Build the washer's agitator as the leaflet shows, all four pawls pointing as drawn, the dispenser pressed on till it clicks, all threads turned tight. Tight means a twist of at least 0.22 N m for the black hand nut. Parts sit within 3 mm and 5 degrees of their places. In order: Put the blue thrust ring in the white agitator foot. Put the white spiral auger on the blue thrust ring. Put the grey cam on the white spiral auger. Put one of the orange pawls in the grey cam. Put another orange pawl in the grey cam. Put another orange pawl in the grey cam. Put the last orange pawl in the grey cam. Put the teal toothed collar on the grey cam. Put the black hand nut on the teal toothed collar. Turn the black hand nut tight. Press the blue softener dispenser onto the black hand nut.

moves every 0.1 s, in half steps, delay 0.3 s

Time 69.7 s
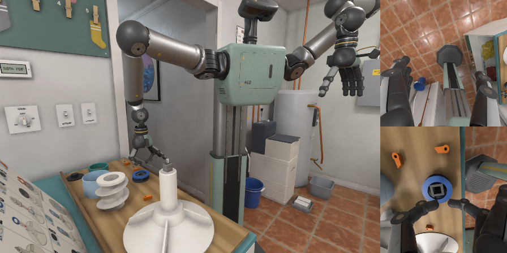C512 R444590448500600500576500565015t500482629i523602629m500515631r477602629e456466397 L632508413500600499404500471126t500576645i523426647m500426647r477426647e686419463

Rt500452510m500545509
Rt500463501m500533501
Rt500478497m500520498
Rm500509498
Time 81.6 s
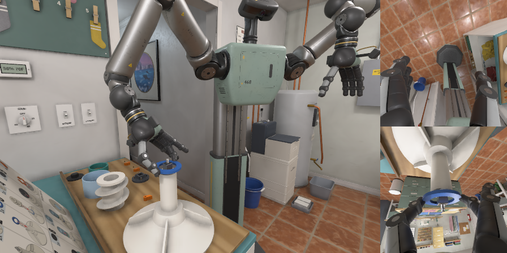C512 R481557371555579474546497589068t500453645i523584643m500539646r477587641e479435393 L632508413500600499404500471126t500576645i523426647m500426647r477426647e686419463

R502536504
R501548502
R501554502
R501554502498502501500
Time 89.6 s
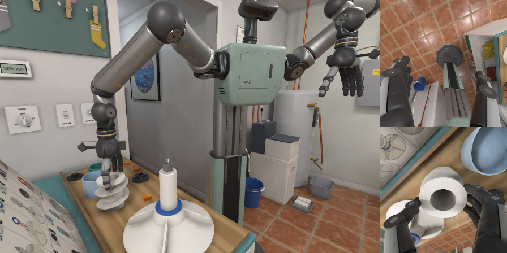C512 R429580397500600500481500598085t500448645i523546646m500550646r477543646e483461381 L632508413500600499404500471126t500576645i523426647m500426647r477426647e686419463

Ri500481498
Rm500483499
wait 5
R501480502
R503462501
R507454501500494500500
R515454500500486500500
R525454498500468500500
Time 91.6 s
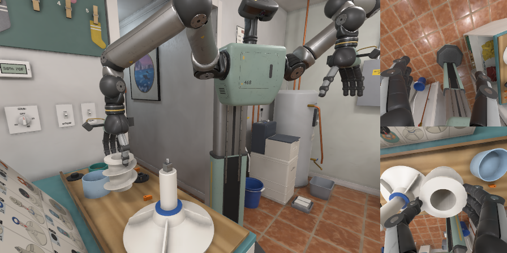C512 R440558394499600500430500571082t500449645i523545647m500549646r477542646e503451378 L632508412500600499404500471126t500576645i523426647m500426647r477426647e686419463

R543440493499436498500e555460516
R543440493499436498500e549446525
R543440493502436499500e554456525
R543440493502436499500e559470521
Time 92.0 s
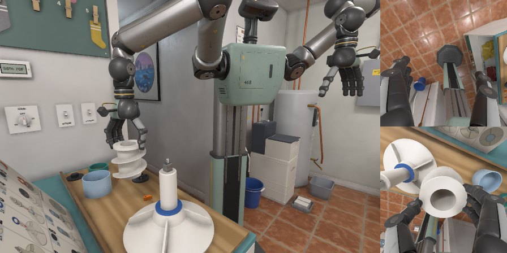C512 R449546392499600500405499530082t500449645i523545647m500549646r477542646e516446379 L632508413500600499404500471126t500576645i523426647m500426647r477426647e686419463

R544440492500436500500e554462531
R542440491500436500500e549452540
R541442494502438499500e548462536
R534454494501450497500
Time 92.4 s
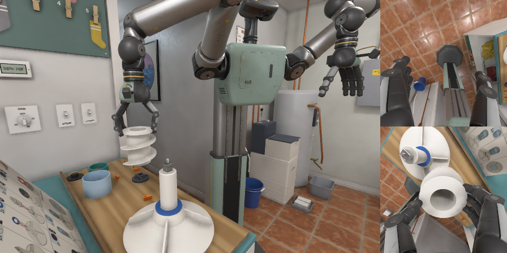C512 R458533390500600500402500482082t500449645i523545647m500549646r477542646e527436384 L632508413500600499404500471126t500576645i523426647m500426647r477426647e686419463

R527470493499466498500
R523486484500482500500
R523496477
R515500485
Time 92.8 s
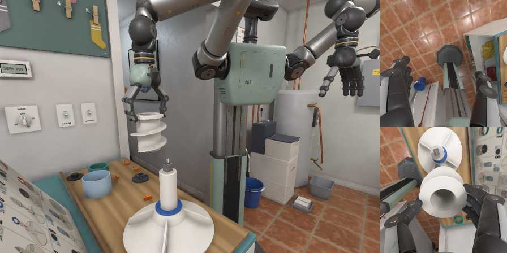C512 R467522387500600500419500441082t500449645i523545647m500549646r477542646e538429391 L632508413500600499404500471126t500576645i523426647m500426647r477426647e686419463

hold
hold
R500496504
hold
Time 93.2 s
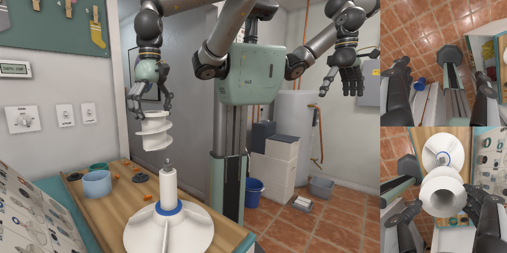C512 R471521383500600500424500435082t500449645i523545647m500549646r477542646e542429392 L632508412500600499404500471126t500576645i523426647m500426647r477426647e686419463

hold
R501498502
hold
hold
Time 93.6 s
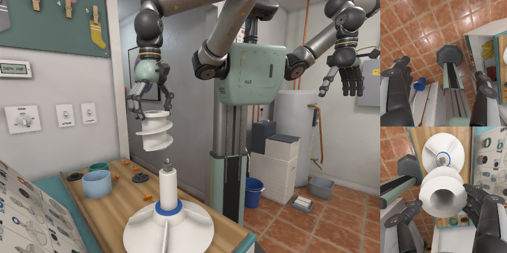C512 R471521383500600500424500435082t500449645i523545647m500549646r477542646e542429392 L632508413500600499404500471126t500576645i523426647m500426647r477426647e686419463

hold
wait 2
R499498503
R497498503
hold
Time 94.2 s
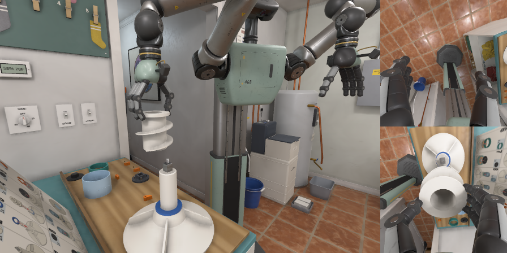C512 R471521383500600500424500435082t500449645i523545647m500549646r477542646e542429392 L632508413500600499404500471126t500576645i523426647m500426647r477426647e686419463

hold
hold
R514498487e507488512
R527500471e514480522
R537500459e520488517
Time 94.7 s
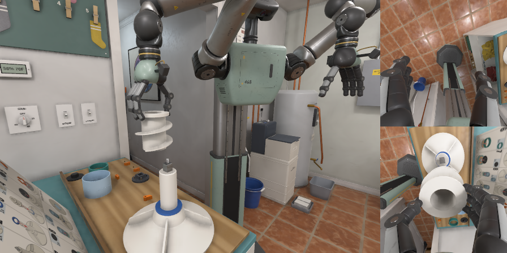C512 R471521383500600500424500435082t500449645i523545647m500549646r477542646e542429392 L632508413500600499404500471126t500576645i523426647m500426647r477426647e686419463

R541502452e524502510
R540510455
R533520465
R516532482
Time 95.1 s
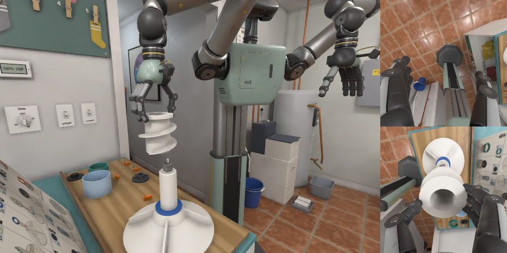C512 R476521378500600500424500435082t500449645i523545647m500549646r477542646e544426395 L632508413500600499404500471126t500576645i523426647m500426647r477426647e686419463

R503542497
R499542503
R499534503
R500526504
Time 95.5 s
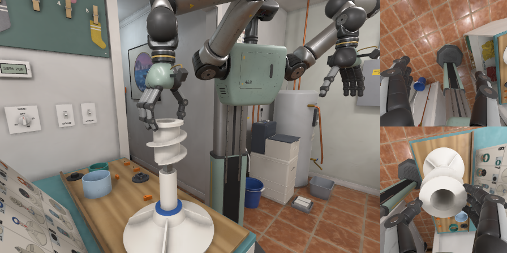C512 R482526369500600501424500435082t500449645i523545647m500549646r477542646e548430394 L632508412500600499404499471126t500576645i523426647m500426647r477426647e686419463

R500520504
R502510504
R502502504
hold
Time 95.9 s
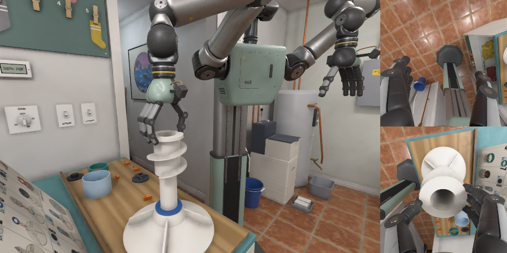C512 R482534369500600501424500435082t500449645i523545647m500549646r477542646e548435391 L632508413500600499404500471126t500576645i523426647m500426647r477426647e686419463

hold
R499514503e493504494
R499534503
R499550503
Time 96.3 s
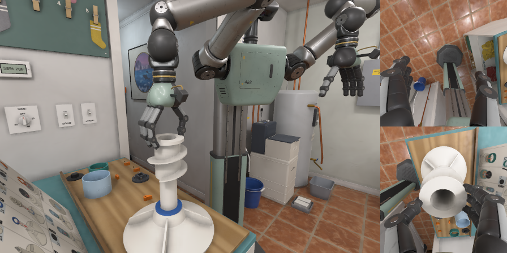C512 R482536369500600500424500435082t500449645i523545647m500549646r477542646e548436390 L632508413500600499404500471126t500576645i523426647m500426647r477426647e686419463

R501556502
R501558502499500498500
R502558504
R502552504
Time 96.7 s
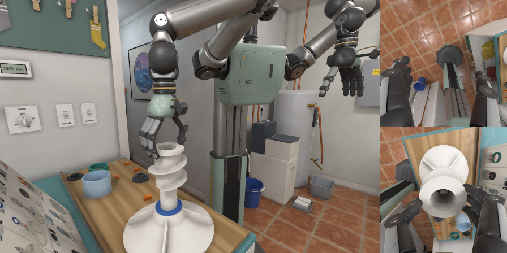C512 R482545370500600501424500435082t500449645i523545647m500549646r477542646e546439387 L632508413500600499404499471126t500576645i523426647m500426647r477426647e686419463

R502542504e493526488
R501532502e492520490
R503522501e495516493
Re501508497
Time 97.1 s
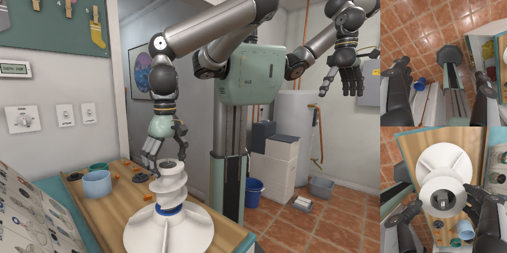C512 R482557370500600501424501435082t500449645i523545647m500549646r477542646e545448383 L632508413500600499404500471126t500576645i523426647m500426647r477426647e686419463

R503502503
hold
hold
Rt500528498i500487500m500485500r500488500
